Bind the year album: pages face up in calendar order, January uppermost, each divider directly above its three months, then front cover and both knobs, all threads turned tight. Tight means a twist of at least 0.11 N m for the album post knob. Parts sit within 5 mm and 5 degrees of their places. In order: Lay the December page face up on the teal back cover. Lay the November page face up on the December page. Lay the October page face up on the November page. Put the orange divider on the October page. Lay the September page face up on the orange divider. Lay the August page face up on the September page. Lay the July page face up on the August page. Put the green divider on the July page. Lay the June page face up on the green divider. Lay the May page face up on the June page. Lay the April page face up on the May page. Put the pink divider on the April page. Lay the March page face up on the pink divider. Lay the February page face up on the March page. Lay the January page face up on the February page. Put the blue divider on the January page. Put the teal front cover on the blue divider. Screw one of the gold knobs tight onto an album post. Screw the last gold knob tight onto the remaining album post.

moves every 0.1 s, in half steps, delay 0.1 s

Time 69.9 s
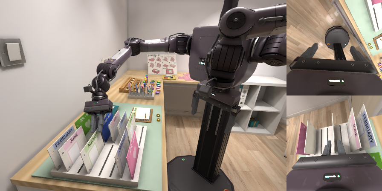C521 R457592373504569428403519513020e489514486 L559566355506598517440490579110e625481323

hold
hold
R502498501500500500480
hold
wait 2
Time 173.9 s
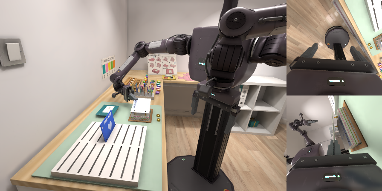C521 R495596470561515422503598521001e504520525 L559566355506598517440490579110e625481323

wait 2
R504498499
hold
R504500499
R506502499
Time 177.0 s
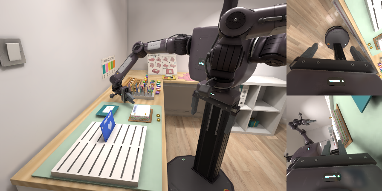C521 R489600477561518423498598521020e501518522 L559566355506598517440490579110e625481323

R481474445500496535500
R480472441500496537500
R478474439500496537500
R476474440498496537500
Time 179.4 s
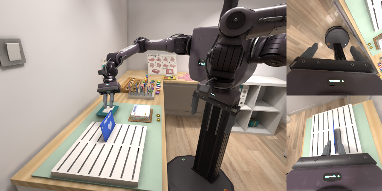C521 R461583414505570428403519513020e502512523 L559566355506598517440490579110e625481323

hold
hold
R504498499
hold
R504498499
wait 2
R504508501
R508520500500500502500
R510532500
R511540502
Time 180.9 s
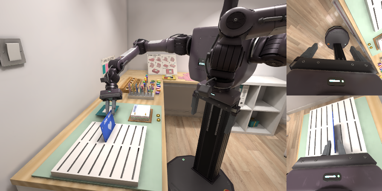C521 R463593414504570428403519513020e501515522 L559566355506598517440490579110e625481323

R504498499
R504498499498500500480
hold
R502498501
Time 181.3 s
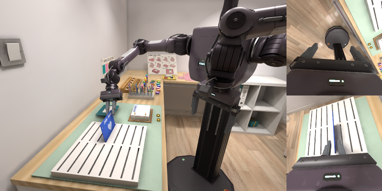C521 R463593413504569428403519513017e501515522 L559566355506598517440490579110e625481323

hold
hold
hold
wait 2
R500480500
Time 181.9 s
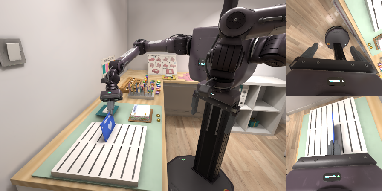C521 R463593414504569428403518513001e501515522 L559566355506598517440490579110e625481323

R494456501
R488426503
R484404502
R484400502
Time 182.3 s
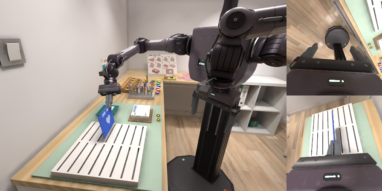C521 R460579414504569428403518513001e502512524 L559566355506598517440490579110e625481323

R489412505
R498438511501500494500
R509464522501500485500
R523488538500502475500
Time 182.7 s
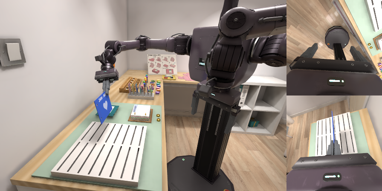C521 R459565417507569428404524513001e503509526 L559566355506598517440490579110e625481323

R536506551501504469500
R544516558500504465500
R545518560500504463500
R545520560501504461500
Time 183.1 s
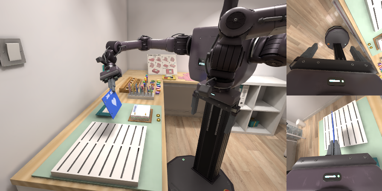C521 R468567429522565427413547516001e509510532 L559566355506598517440490579110e625481323

R543520560501504461500
R544522558500502463500
R544520558500502463500
R543518560500504463500
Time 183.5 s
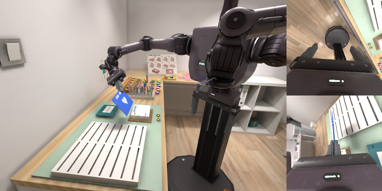C521 R477572442538556427431570518001e513510536 L559566355506598517440490579110e625481323

R543518560502504463500
R544518558502504463500
R542518558500504463500
R542520558500504463500
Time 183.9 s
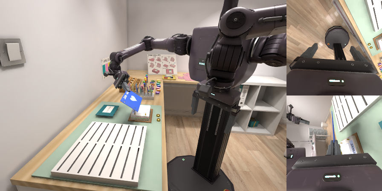C521 R486577455550543425455587520001e516510539 L559566355506598517440490579110e625481323

R540520557500504463500
R536528551501502461500
R533536544502502463500
R526552533500502465500e462520460
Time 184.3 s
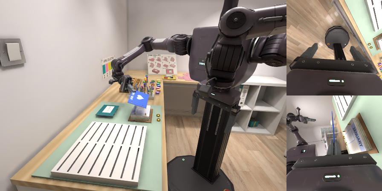C521 R493583466558527423482596521001e514512537 L559566355506598517440490579110e625481323

R519560520499502469500e456526451
R511558512500502475500e457532448
R510546506502502483500e473532461
R504526501
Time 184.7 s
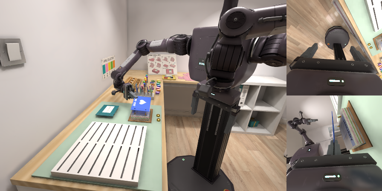C521 R496595469561516422501598521001e506518528 L559566355506598517440490579110e625481323

R504512499500500498500
hold
hold
R502498500
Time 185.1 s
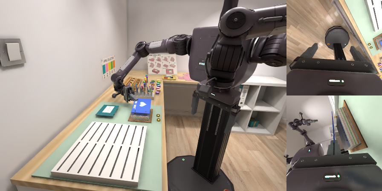C521 R496597469561515422502598520001e505519527 L559566355506598517440490579110e625481323

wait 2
R502500500
R501504498500502500500
R501508498
R502512501
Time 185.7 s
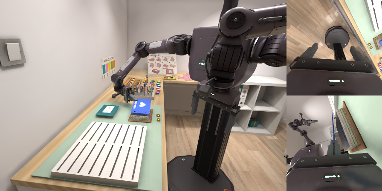C521 R496598469560515422502598521001e505520527 L559566355506598517440490579110e625481323

R502514500500500500500
R502514500500500500521
R504508499
hold
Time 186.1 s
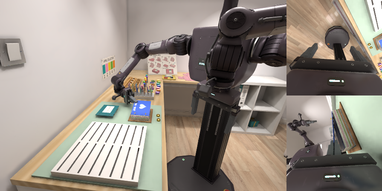C521 R496601469561515422502598520005e504522525 L559566355506598517440490579110e625481323

hold
hold
hold
R502498501
R498498509
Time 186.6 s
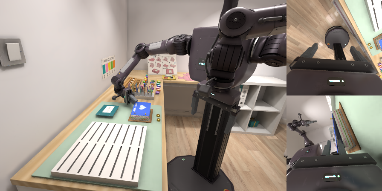C521 R496601469561515422502598520022e504522525 L559566355506598517440490579110e625481323

R490498519
R484498528
R480498537
R483498535
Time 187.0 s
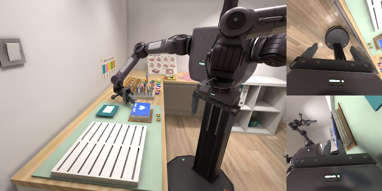C521 R492601476560515422502598520022e502520523 L559566355506598517440490579110e625481323

R489498523
R496498511
hold
hold
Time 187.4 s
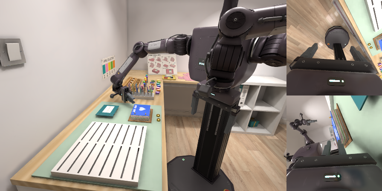C521 R490601479561515422502598520022e502520522 L559566355506598517440490579110e625481323

R502498500
hold
R494498501500502502540
R477496505500508502540e506506507
R451494509499516504540
R424494516498524509540
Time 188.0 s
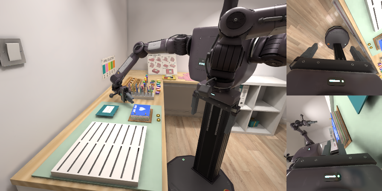C521 R486601480557516419502598520025e503521523 L559566355506598517440490579110e625481323

R406494518496530511533
R399496517496532511500
R401498517498530511500e500550473
R407504515498528511500e503556470
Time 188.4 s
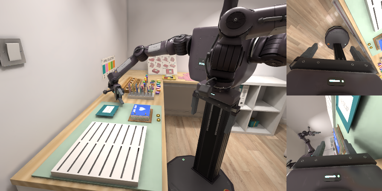C521 R465600484537517409499598518062e502530519 L559566355506598517440490579110e625481323

R427510513498524509500e504558466
R456514506497516505500e505550468
R480514501499510502500e505536476
R495510497e503520487
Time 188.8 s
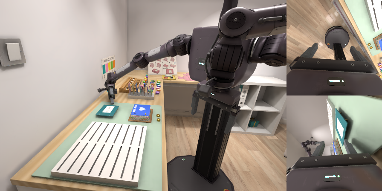C521 R451603486523517404496598517065e503540513 L559566355506598517440490579110e625481323

R501504496e503510495
hold
hold
hold
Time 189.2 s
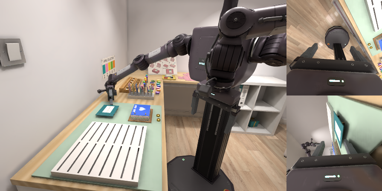C521 R450604486521518404496598517065e504541513 L559566355506598517440490579110e625481323

hold
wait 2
R505494497
hold
R504496499
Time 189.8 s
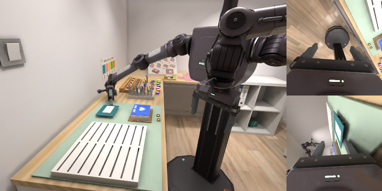C521 R450604486521518404496598517065e504540514 L559566355506598517440490579110e625481323

hold
hold
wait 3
R506500492
R510504483
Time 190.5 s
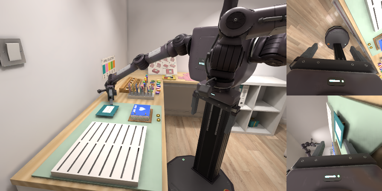C521 R450604485521518404496598517065e504540514 L559566355506598517440490579110e625481323

R510504479e503494512
R510500479
R510496479
R509496484
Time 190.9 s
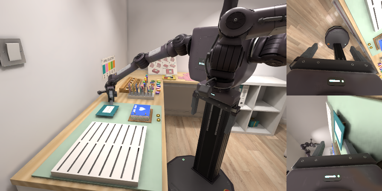C521 R452605481521517404496598517065e504538517 L559566355506598517440490579110e625481323

R506498490
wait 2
R504496499500500500460
R504496499500500500460
R504496499500500502460
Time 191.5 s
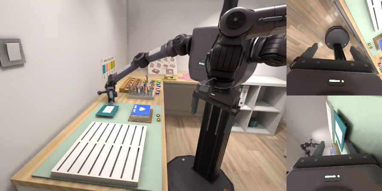C521 R452605479521518404497598517065e505537517 L559566355506598517440490579110e625481323

hold
R504498499500500500460
R502498500500500500461
hold
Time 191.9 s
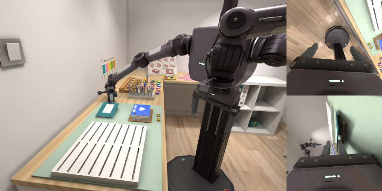C521 R452605479521518404496598517020e505537518 L559566355506598517440490579110e625481323

hold
hold
hold
hold
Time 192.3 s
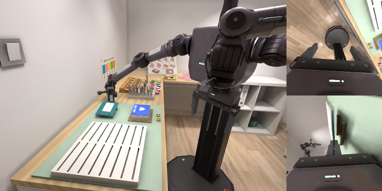C521 R452605479521518404496598517002e505537517 L559566355506598517440490579110e625481323

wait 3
R504498501
hold
hold
R502498500
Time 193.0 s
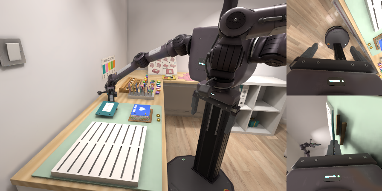C521 R452605480521518404496598517002e505537518 L559566355506598517440490579110e625481323

hold
R503494497
R503480497503500497500
R503462497509502496500
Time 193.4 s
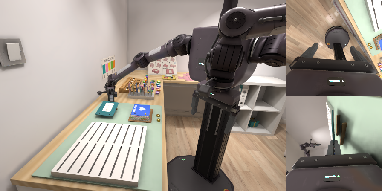C521 R452604479522519404497598518002e505536519 L559566355506598517440490579110e625481323

R507442496517502492500
R514432497519502492500
R520448497515502493500
R528470496507500496500e510484516
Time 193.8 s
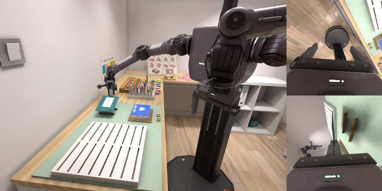C521 R454592479521529407503595530002e508523529 L559566355506598517440490579110e625481323

R529480493503500497500 L502500500
R527482492505500497500
R529482493
R533486492501500498500
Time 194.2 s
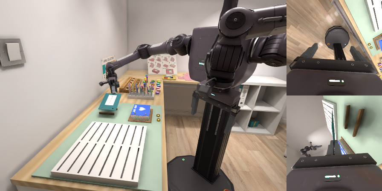C521 R459589478521532408505594534002e510524531 L559566355506598517440490579110e625481323

R532490495
R530492495500500500500
R526492496
R524492497
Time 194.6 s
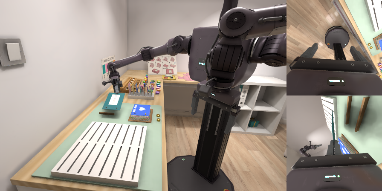C521 R464588477522533408506594535002e516529536 L559566355506598517440490579110e625481323

R523492495
R526494496
R526494496500500500500
R524492497
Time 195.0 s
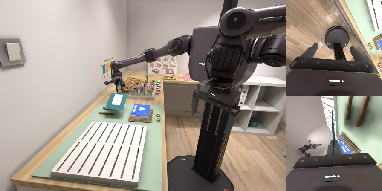C521 R469588476522533408506594535002e523533539 L559566355506598517440490579110e625481323

R536494496
R562496492e562520529
R582498491e582518534
R594496491e590510535
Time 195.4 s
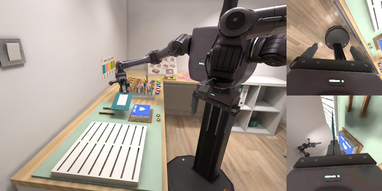C521 R481587475522533408506593535002e536537545 L559566355506598517440490579110e625481323

R600496489e592500532
R600498487e589500522
R592500489
R566508493
